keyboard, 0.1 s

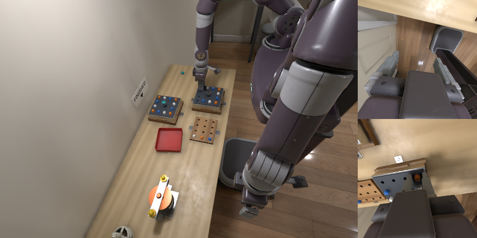R 45 726 758, 0 100 0, 30 0 95, 27. L 128 556 122, 0 100 -1, 28 1 96, 94. Base. Camera 800, -10 80 59, 99 12 0

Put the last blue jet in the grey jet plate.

R> r7 s1
